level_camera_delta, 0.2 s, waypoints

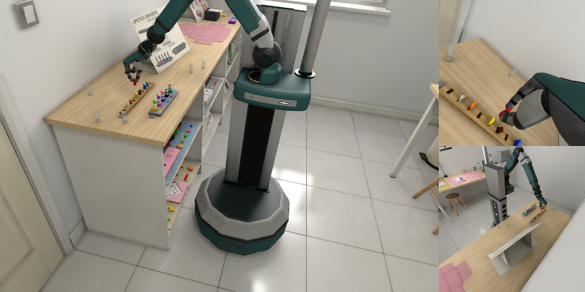R -347 613 1240, 0 100 -1, -97 0 22, 2, tips 15 34 125, 16 58 126, 7 44 68. Base. Camera 1526, 4 62 79, 100 -6 0

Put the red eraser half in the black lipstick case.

R500500500500500500498t501505499i501495499m500500500 B462500500
